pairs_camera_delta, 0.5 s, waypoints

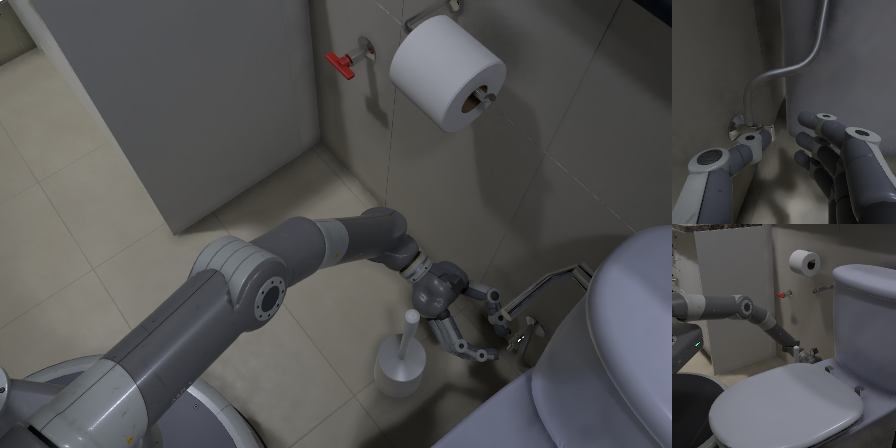R 283 210 1122, 72 69 3, -66 71 -25, 32, tips 0 -29 176, 30 26 178, 0 26 178, -30 26 178. Camera 1297, -3 -45 -89

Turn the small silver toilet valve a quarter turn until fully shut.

position x=+20 y=+26 z=-14 rotation rx=+0.2 ry=+0.1 rz=-0.5 grip=-1 thumb thumb_x=+0 thumb_y=+0 thumb_z=+0 index index_x=+0 index_y=+0 index_z=+0 middle middle_x=+0 middle_y=+0 middle_z=+0 ring ring_x=+0 ring_y=+0 ring_z=+0
